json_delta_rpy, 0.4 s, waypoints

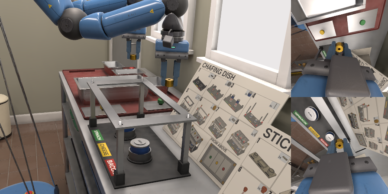R 543 -531 242, 0 0 -100, 93 -36 0, 26. L 547 -151 244, 0 1 -100, 93 -37 -1, 26. Base. Camera 167 -1342 490, 33 89 -32, 94 -33 4

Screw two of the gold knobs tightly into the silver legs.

{"right": {"position": {"x": -0.6, "y": 1.6, "z": 1.4}, "rotation": {"roll": -0.1, "pitch": -0.1, "yaw": -0.1}, "grip": 0.16}, "left": {"position": {"x": -0.6, "y": 1.6, "z": 0.9}, "rotation": {"roll": -0.1, "pitch": 0.0, "yaw": 0.0}, "grip": 0.16}, "base": {"forward": -1.4, "left": -69.4, "turn_left": 0.0}}
